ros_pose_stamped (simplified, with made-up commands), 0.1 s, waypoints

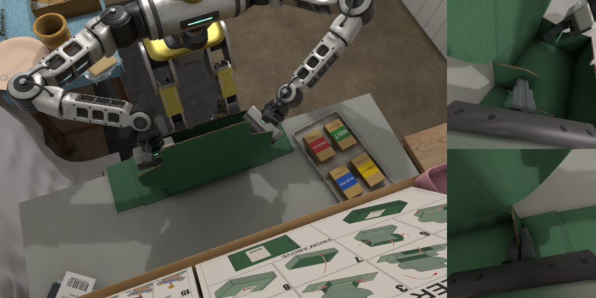R 459 -244 828, 57 -1 -82, -2 -100 0, 2. L 451 -9 839, 27 -80 -53, -95 -32 0, 0. Base. Camera 859 -235 1821, -39 17 -90, 37 93 1
right_pose: {position: {x: 0.4593, y: -0.2439, z: 0.8278}, orientation: {x: 0.954, y: -0.010, z: 0.299, w: 0.002}}
right_gripper: {position: 0.0023}
left_pose: {position: {x: 0.4506, y: -0.0086, z: 0.8392}, orientation: {x: 0.709, y: -0.512, z: 0.394, w: 0.283}}
left_gripper: {position: 0.0000}
base: {forward: 0.0000, left: 0.0000, turn_left: 0.000}

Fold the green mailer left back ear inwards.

right_pose: {position: {x: 0.4615, y: -0.2448, z: 0.8143}, orientation: {x: 0.948, y: -0.017, z: 0.318, w: 0.007}}
right_gripper: {position: 0.0001}
left_pose: {position: {x: 0.4587, y: -0.0271, z: 0.8388}, orientation: {x: 0.750, y: -0.452, z: 0.414, w: 0.249}}
